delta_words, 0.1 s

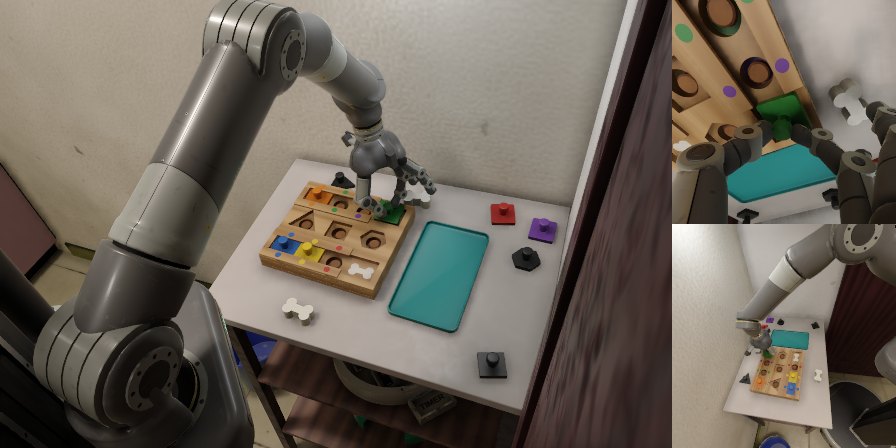R 10 845 845, 14 98 -15, 81 -3 59, 15, tips 0 -23 176, 30 95 176, 0 16 176, -30 95 176. Base. Camera 914, -9 72 68, 99 12 0

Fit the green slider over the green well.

R left 10 down 5 away 4 tipaway 0 close 15t500516494i500500500m500482494r500500500 B500500500
